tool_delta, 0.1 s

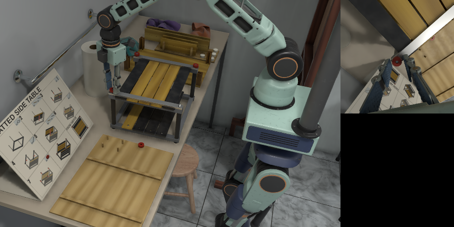R -165 839 1182, 0 100 0, 74 0 -67, 32. Camera 1049, 4 63 78, 100 -7 0

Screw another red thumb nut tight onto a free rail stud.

R501500500500500449500
